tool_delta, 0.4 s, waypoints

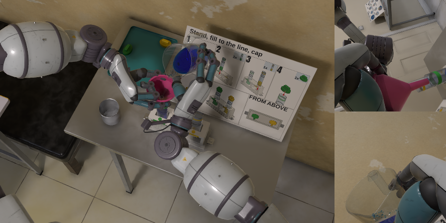R 60 952 601, -8 5 100, 73 -68 9, 83, tips 20 5 153, 29 113 158, 6 105 154. L -16 1028 543, 94 33 6, -7 1 100, 46, tips 22 -12 153, 22 -101 155, 9 -55 80. Camera 1281, 0 91 42, 100 1 0

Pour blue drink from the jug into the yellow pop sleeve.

R486544479499501498485t504537497i500491501m500490498 L468480534500499499485t501492500i501508500m500500500
